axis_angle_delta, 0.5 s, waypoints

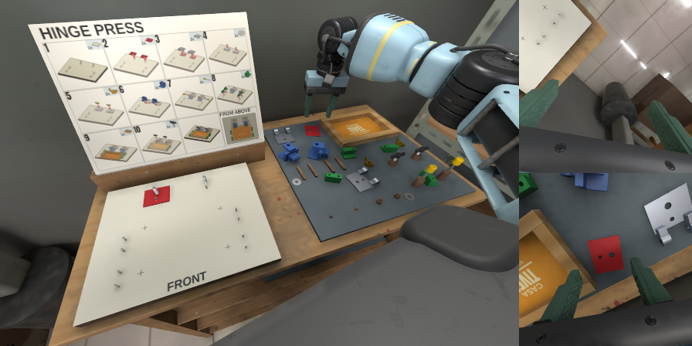R 630 -440 84, 0 1 -100, 44 90 1, 60. L 399 308 241, -1 0 -100, -42 91 0, 110. Base. Head -25 48. Camera 199 -33 419, 61 -28 -74, -42 -91 0

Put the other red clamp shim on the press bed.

right position: 0.6 -0.2 -6.5; rotation: -0.27 -0.23 -0.93 1.4
left position: 0.0 0.0 0.0
